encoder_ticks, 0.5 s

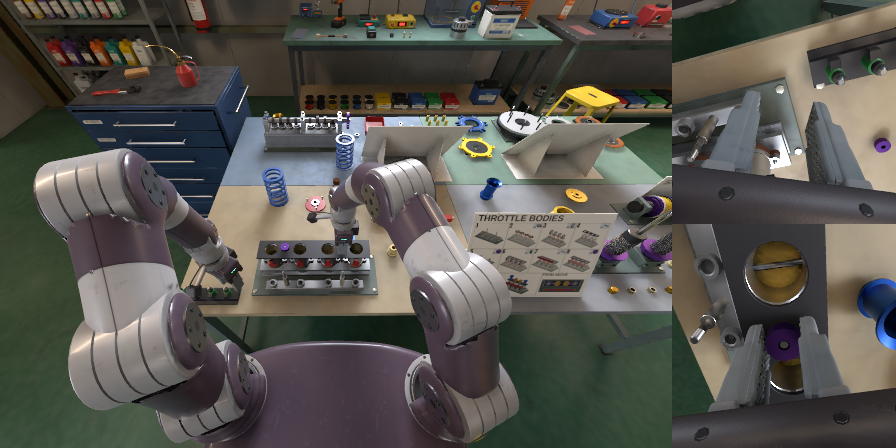R joints -22 36 29 78 0 38 109, 470 -19 907, -1 0 -100, 100 5 -1, 27. L joints 21 9 37 114 0 20 -45, 333 292 935, 0 0 -100, 42 91 0, 38. Torso joints 736. Base. Head 0 52. Camera 18 1 1604, 61 0 -79, 0 -100 0
1793,2453,2376,2939,2052,2475,3289,27,2282,2148,2470,3341,2043,2278,1534,38,736,0,0,2048,2047,2640

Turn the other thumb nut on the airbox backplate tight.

1793,2453,2375,2939,2052,2476,3294,38,2282,2148,2470,3341,2043,2279,1535,38,736,0,0,2048,2049,2640
